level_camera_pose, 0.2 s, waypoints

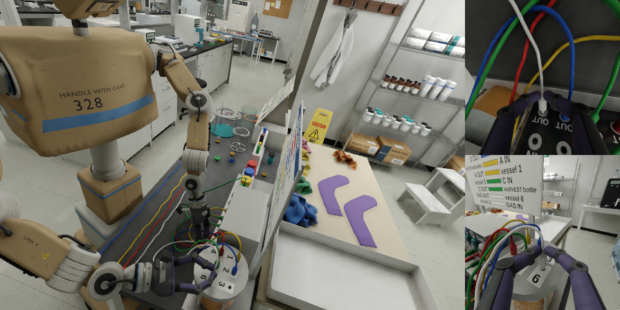R 34 571 287, 95 17 24, 25 0 -97, 2, tips 0 -8 146, 0 10 147. L 12 708 460, 26 91 -33, 26 26 93, 2, tips 0 9 146, 0 -9 146. Base. Camera 752, 9 57 82, 99 -16 0
R508643322595517524525500403002t500500500i500500500 L503677365526591467526526593002t500500500i500500500 B500500500

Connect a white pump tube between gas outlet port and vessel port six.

R509644322595519525525500403000t500505498i500492497 L504677364526591467526526593000t500495498i500508497
